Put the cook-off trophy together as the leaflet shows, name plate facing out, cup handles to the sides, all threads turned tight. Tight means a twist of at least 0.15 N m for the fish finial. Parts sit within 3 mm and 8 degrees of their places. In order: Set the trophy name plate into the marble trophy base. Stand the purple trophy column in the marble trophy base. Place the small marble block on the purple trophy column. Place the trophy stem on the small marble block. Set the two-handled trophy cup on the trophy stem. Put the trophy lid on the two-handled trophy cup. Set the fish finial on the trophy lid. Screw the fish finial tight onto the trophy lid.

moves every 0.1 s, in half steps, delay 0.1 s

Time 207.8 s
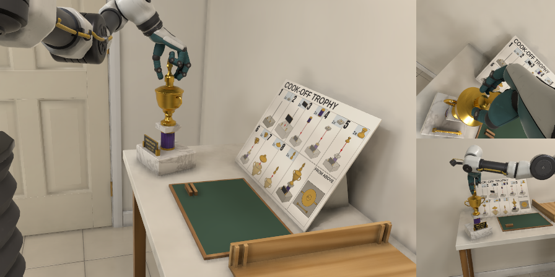C520 R479555535500600500592499538036t519519624i523568624m507572626r490542557l478540553e442522446

R498496498500496500500t497503500m500499500r500499507l501499504
R497496495500488500500i500501500l501499504
R497496493500480500500r500499505l500501503
R497496493500474500500r500500502l500500502
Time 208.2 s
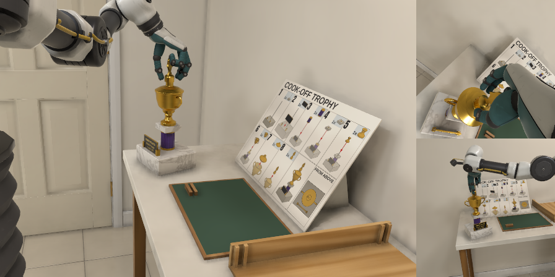C520 R479555535500600500590500543036t515521624i524572625m507573625r490541564l479539558e442523446

R497496495500470500500
R497496495500468500500
R497496495500468500500
R497496495500468500500
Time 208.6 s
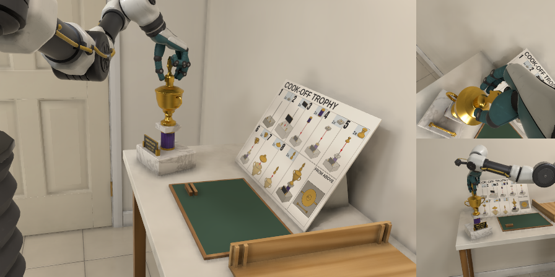C520 R478555534500600500579500561036t515521624i523572625m507572625r490541566l478539560e443530444

R497496495502468500500
R497498495500468500500
R497496495500468500500
R497496495500468500500
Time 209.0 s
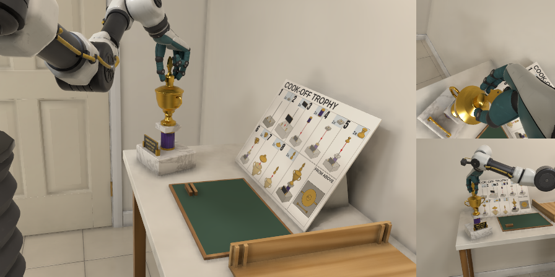C520 R478555534500600500564500577036t515521624i523572625m507572625r490541566l478539560e446534441

R497496495500470500500
R499496496500470500500
R497496495500468502500
R497496497500468502500
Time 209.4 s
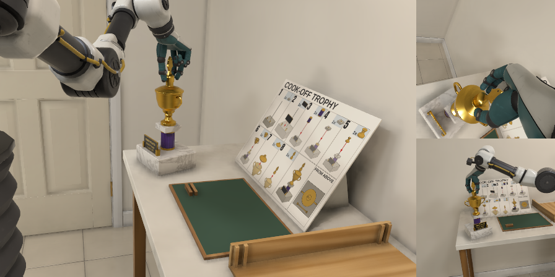C520 R478555533500600500546500589036t515521624i523572625m507572625r490541566l478539560e449537440

R497496497500470500500
R499496496502476500500
R497496495502482500500
hold
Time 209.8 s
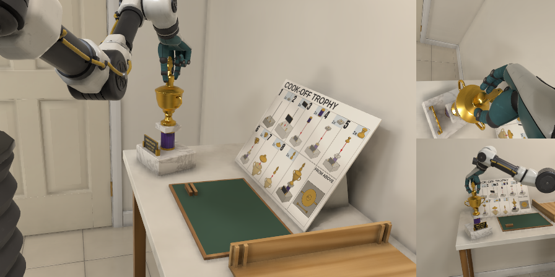C520 R478555533500600500528500596036t515521624i523572625m507572625r490541566l478539560e452538439

hold
hold
Rt500505500i500496500m500495500
hold
Rt500505500i500496500m500495500
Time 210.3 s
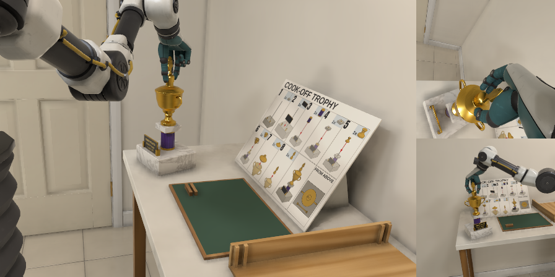C520 R478555533499600500526500596032t515523624i523570625m507570625r490541566l478539560e453538439

Rt500504500i500496500m500495500
Rt500504500i500496500m500495500
Rt500504500i500496500m500499500
Rt499500500i500501500m500498499
Rt500507498i500498499m499495498l501500499
Rt501515496i499494498m499491497r500500497l501500497
Rt502519494i499491498m499490496
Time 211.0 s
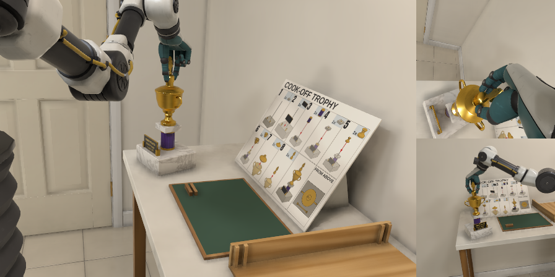C520 R478555533499600500526500596023t515528625i524566625m507566626r490541566l478539560e453538439

R498494498500504500500r500500497
R498494498500516500500i499491498m500490496r500500497l501501497
R498494498500528500500t501514496i499493498m500492497
R498494498500534500500r500500497
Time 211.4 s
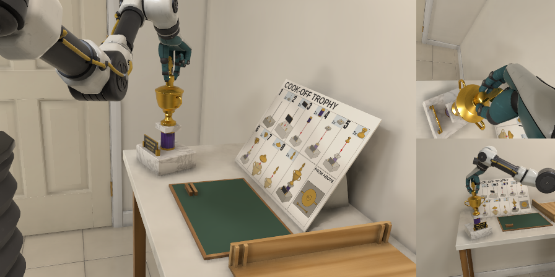C520 R478555533499600500530500595020t515530624i524565625m506564625r490540562l479539556e452538439

R498494498500534500500t502515496r500500497l500500498
R498494498498534500500t504517495i498493498m500491497l500500498
R501494496498534498500t505519494i498492498m500490496r500501497l500500498
R499494496500534498500t506520493i498491497m500489496l500501498
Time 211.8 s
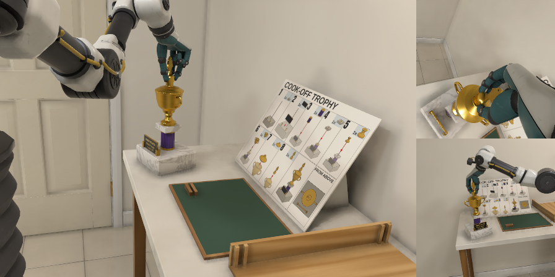C520 R478555533499600500551501586020t512530624i524564625m506565625r490540559l479540553e449537440

R501496496500530500500t507520493
R501494496500524500500t509520493r499501499
R501494496500516500500
R499494496500514500500t510521494r499501499l500501499
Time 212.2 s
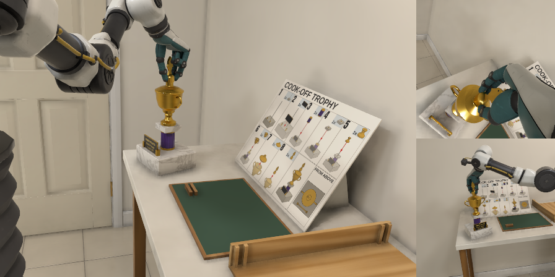C520 R478555533499600500567500574019t511530624i524563625m507565625r490541557l479541551e446535441

R499494496498512500500
R499494496498512500500
R501494494500512500500t511521493r500501499
R499494496500512500500
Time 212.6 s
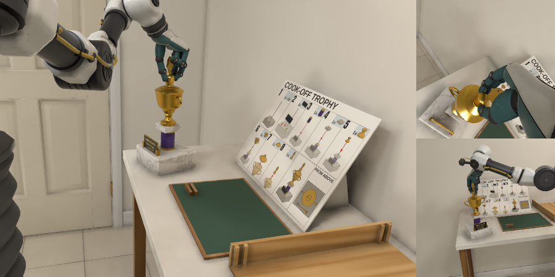C520 R478555533499600500573501569019t511530624i524563625m507565625r490542556l478542551e445534442

R499496496500512500500
R498496498500512500500t512521493
R496494499500512500500
R496494501500512500500i498489497m499493497
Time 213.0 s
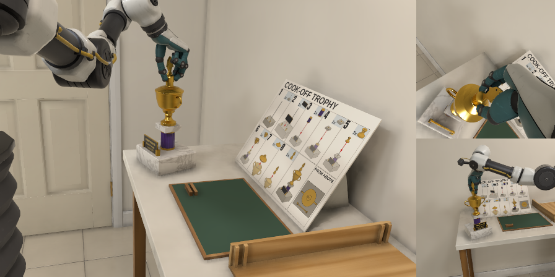C520 R479555533499600500578501563019t514529624i524564625m507562625r490543555l478542550e444533442

R494496501500516500500
R494496501500524500500
R496496499500526500500
R496496499500522500500
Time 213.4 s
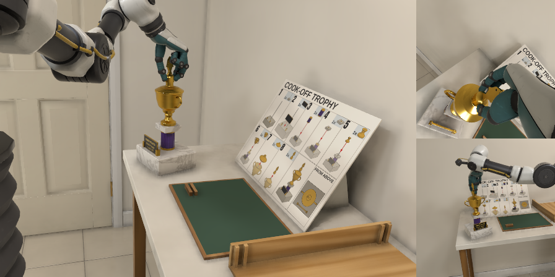C520 R479555532499600500585501553018t513530624i524564625m506561624r490543555l478542550e443530444

R496494499500516500500t512522493m500494498
R496494499500514500500
R496496499500512500500t514522492
R496496499500512500500
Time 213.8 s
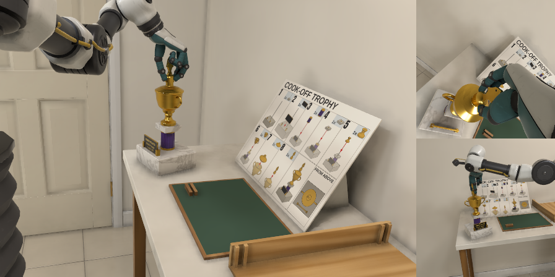C520 R479555532500600500590500543018t511530624i524564625m506561625r490543555l478542550e442526445

R496496499500512500500
R494494501502512500500i497488496m499495498
R496494501502512500500m500498499
R496494501502512500500
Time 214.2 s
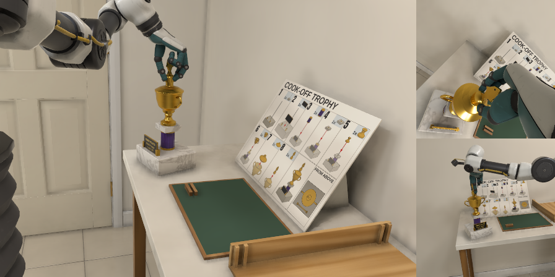C520 R479555532500600500594500535016t513531624i524565625m506558624r490543555l478542550e442524446

R496494501500512500500
R496494501500512500500
R496494501500510500500
hold
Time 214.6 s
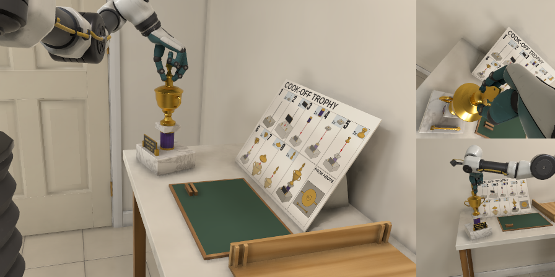C520 R478555532500600499596500528015t513531624i523565625m506558624r490543555l478542550e441521447

hold
R498496498500500500500i498487496m499500500
hold
R498496500t513520493m500496498
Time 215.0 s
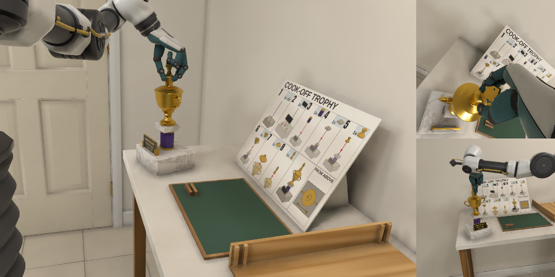C520 R478555531500600499597500526015t513531624i523565625m506558623r490543555l478542550e441520447

hold
Rt512519494i498488496
Rt506509498i499494499m499500500
R497494503502500502500t499500500i500501500m499502501
Rt500498500i500503500m500504501
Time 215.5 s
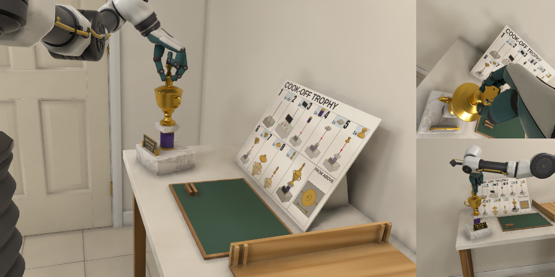C520 R478555531500600499597500526015t514530624i523565625m506556622r490543555l478542550e441521447

Rt501497500i500505500m500506501
Rt503492500i500509500m500514501r500498502l500499502
Rt504491500i500506500m500513501r500499503l501498505
Rt504492500m501510501r500498507l500499504
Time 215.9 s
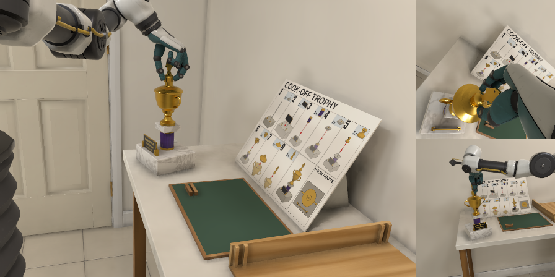C520 R479555532499600500597501526026t512525624i523570625m505563624r490542556l478542551e441520447

Rt501498500m501504501l501498504
Rl501499505
Rr500500502l501499504
Rr500500502
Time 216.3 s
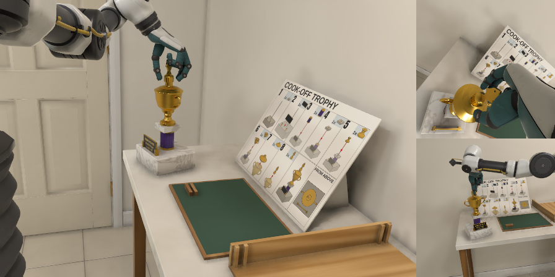C520 R478555532499600500597501526039t515519624i523573625m506573625r490540563l479539556e441520447

Rr500500502l500500501
R497496497r500500502l500500501
R496496499500494500500r500500502
R496496501500490500500
R495496503502490498500
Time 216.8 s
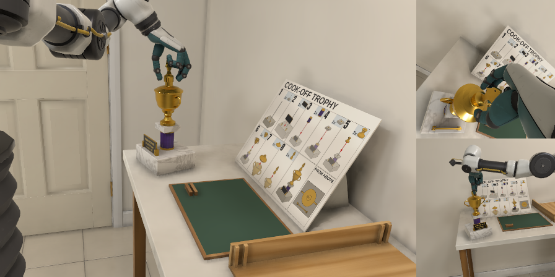C520 R478555532499600499596501527038t515520624i523573625m506573625r490540565l478539559e441520447

R496496501502488498500
R496496499500482500500
R498496498500476500500
R498494498502472500500
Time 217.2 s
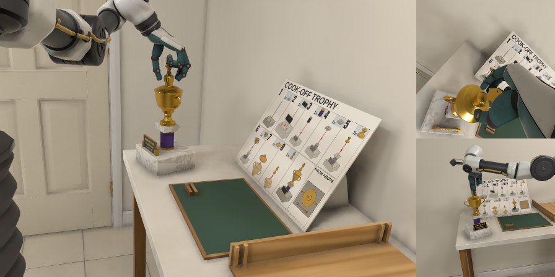C520 R478555533500600500593500536038t515520624i523573625m506573625r490540566l479539560e441523446

R499496496500468500500
R497496497500468500500
R497496497500468500500
R498496498502466500500
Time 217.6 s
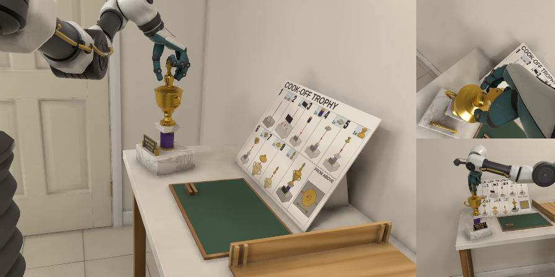C520 R478555533499600500584501554038t515520624i523573625m506573625r490540566l479539560e443530444

R498496498502466500500
R498498498502466500500
R498496498500468500500
R498496498500468500500
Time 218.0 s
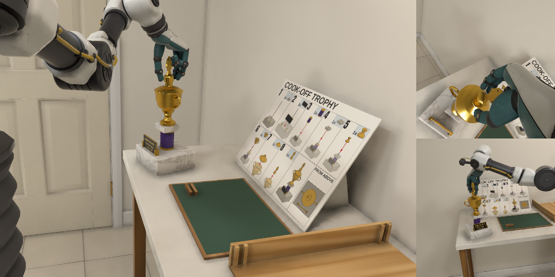C520 R478555533499600501569500572038t515520624i523573625m506573625r490540566l479539560e445534441

R496494499500472500500
R497496497502476500500
R497496497502484500500
hold
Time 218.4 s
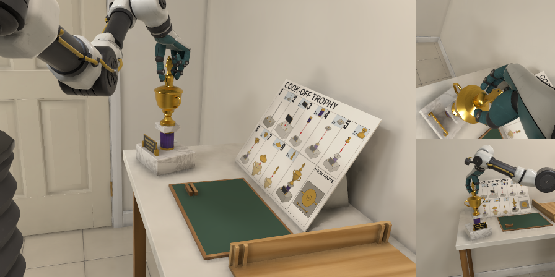C520 R478555533499600500553500585038t515520624i523573625m506573625r490540566l479539560e448536440

hold
hold
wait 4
R497496495498500498500t500505500i501495500m500495500
R495498495
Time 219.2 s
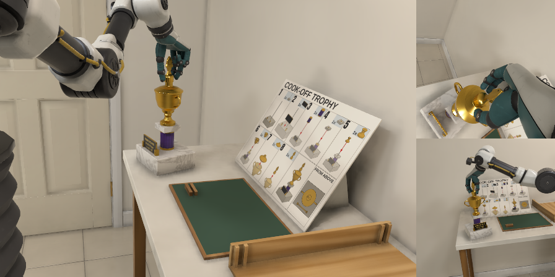C520 R478555533499600501551500586038t515520624i523573625m506573625r490540566l479539560e448537440

R495498495498500498500i500495500m500495500
Rt500504500i500495500m500495500
Rt500504500i500495500m500495500
R498496498i500495500m500501500
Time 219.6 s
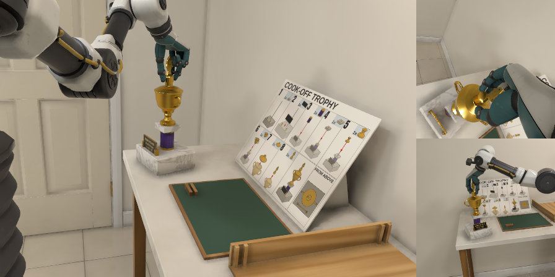C520 R477555533500600500551500586027t515526624i524567625m506567626r490540566l479539560e448537440

Rt500504500i499500500m500501500
Rt500504500i500501500
Rt500501500i500498500m500499500
Rt500506498i499493498m500495498r500500499l500500499
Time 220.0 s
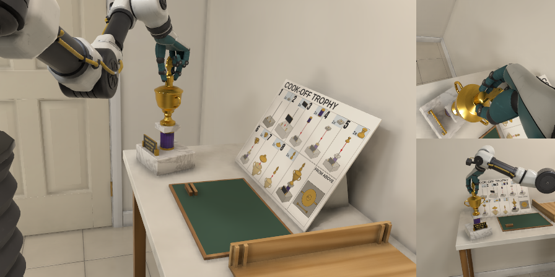C520 R477555533500600500551500586023t515529625i524567626m506568626r490540566l479539560e448537440

Rt501510497i499490497m500493497r500500497l501500497
R498496498500504500500t501513496i498490497m500492497
R498494498500516500500t501515495i499490497m500492497r500500497l501501497
R497494495500524498500t502517494i498489497r500500497l501501497
R497494495500528498500
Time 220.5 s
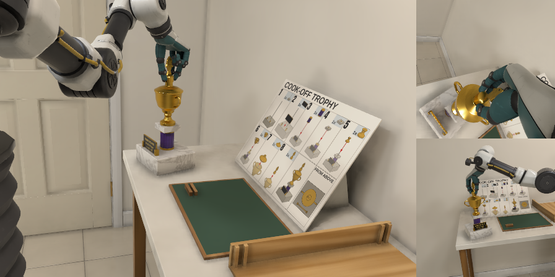C520 R477555533500600500554500584020t515530624i524564625m507566625r490540563l479539557e447537440

R498494498500528500500t503518494m499492497r500500497l500500498
R499494496500528500500t504520493i498488496m499490496r500501497l500500498
R499494496500528500500t506523492i498487496m499489496l500500498
R499494496500528498500t507524492m499488496r500501497l500501498
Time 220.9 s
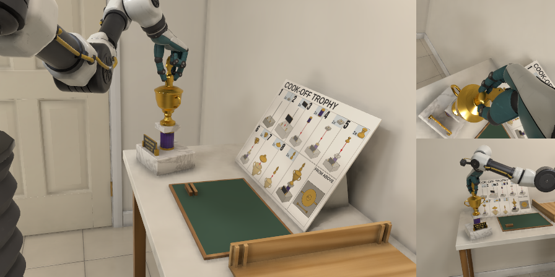C520 R477555533500600500569500572019t512530623i524563625m506566625r490540560l479540554e445535441

R499494496500522498500
Rt509524492r500501498l500501499
Rt510523491l500501499
R501494496500502500500
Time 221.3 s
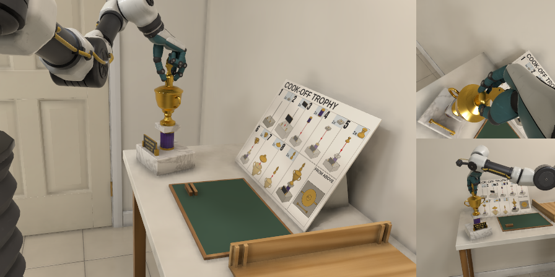C520 R477555533501600500578499562018t510531623i525563625m506566625r490541557l478541552e443532442

Rt511523491i496487495m500487495r499501499
Rt509518494i497490496m500490496
Rt503506499i499497499m500497499r500501500
Rt500499500i500501500m499501500r501499500
Rt500497500i500503500m499503500
Rt500496500i500505500m500505500
Rt503483500i501518500m500517500r500500503l500498504
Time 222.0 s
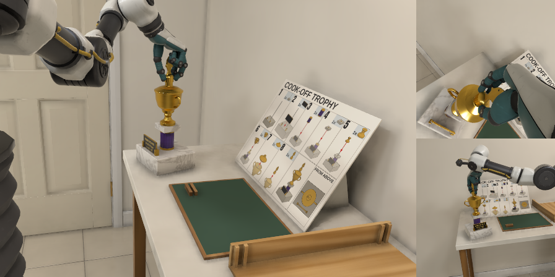C520 R477555533501600500579499561023t510528624i526565625m506567625r491542556l478542551e443532443

Rt504480500i499522499r499499504l500499503
Rt504485501i498515500r499499507l501498506
Ri498505500
R497496497r500500504l500500503
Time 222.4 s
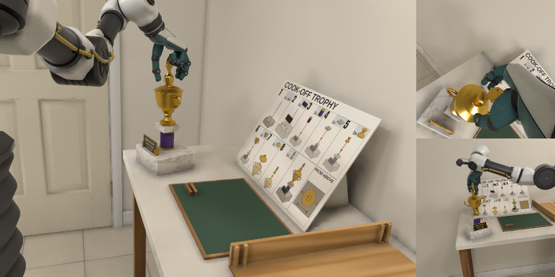C520 R478555533501600500579499561059t514510624i525585625m506583625r490541560l478540555e443532443

Rr500500502l500500502
Rr500500502l500500502
Rr500500502
hold
R498492498
R498470498
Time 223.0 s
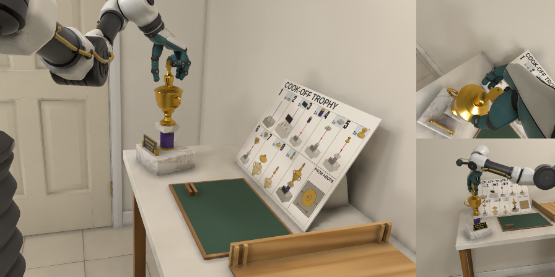C520 R477555533501600500579499561060t514509625i524585625m506584625r490540566l478539559e443532443

R498446498
R497424497
R495414493
R480420477500494500500
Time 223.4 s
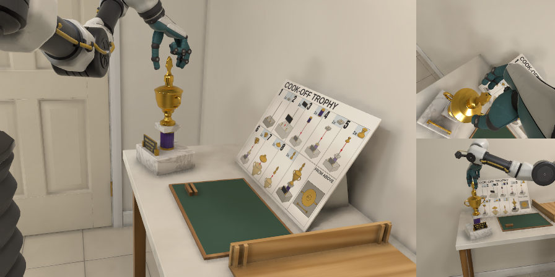C520 R477544533501600500579499561060t514509625i524585625m506584625r490540566l478539559e443528444

R464438457500488500500
R444458436500482500500
R433474424500478500500
R430484419498476500500
